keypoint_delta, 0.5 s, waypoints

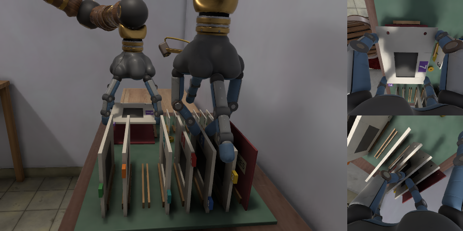R 69 191 469, 0 100 0, 99 0 13, 9, tips 0 -14 179, 145 0 157, 0 14 179, -146 0 157. L -114 253 729, -1 100 0, 60 0 80, 186, tips 0 107 179, 98 0 181, 2 -99 180, -100 3 180. Base. Camera 1217, 2 34 94, 100 -5 0

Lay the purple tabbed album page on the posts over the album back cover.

R499508500506499501497499500t500500500i500500500m500500499r501500500 L500516504491500488509500513t500486503i482512502m486520502r525490503 B500500500
